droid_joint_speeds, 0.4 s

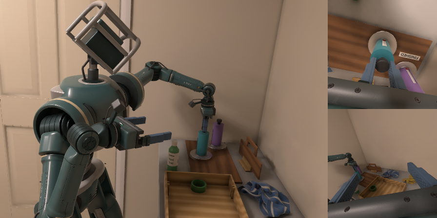R joints 19 38 33 143 -78 76 -2, 335 -203 1269, 56 83 -7, 83 -56 -1, 110. L joints 16 97 -28 90 -83 78 -164, 352 575 980, 0 0 -100, -34 94 0, 29. Torso joints 441. Base. Camera 602 -992 1619, -28 90 -33, 95 32 7

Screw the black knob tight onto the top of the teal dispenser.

[0.00, 0.00, 0.00, 0.00, 0.00, 0.00, 0.00, 0.00, -0.04, 0.00, 0.04, 0.00, 0.00, 0.00, 1.62, 0.67, 0.000, 0.000, 0.000, 0.000]
